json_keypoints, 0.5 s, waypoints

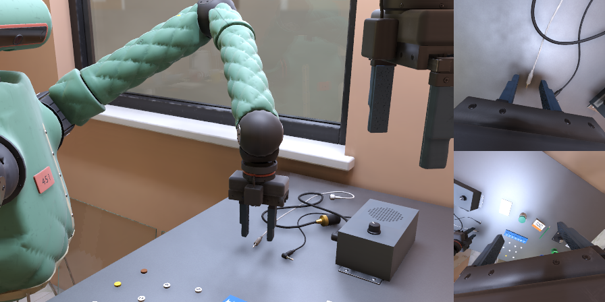R 683 -565 1239, 0 0 -100, 0 -100 0, 110. L 603 -167 927, 0 0 -100, 91 -42 0, 42. Camera 471 -983 1361, 8 95 -30, 100 -8 0
{"right": {"points": [683.3, -564.8, 1359.0, 683.0, -499.6, 1239.1, 683.1, -629.6, 1238.9]}, "left": {"points": [603.0, -167.3, 1047.0, 631.5, -179.9, 927.0, 574.9, -153.7, 927.1]}}

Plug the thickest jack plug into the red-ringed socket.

{"right": {"points": [682.8, -564.2, 1359.0, 682.8, -499.2, 1239.1, 682.9, -629.2, 1239.0]}, "left": {"points": [642.5, -149.4, 1094.5, 666.3, -169.5, 974.5, 619.8, -128.0, 974.5]}}
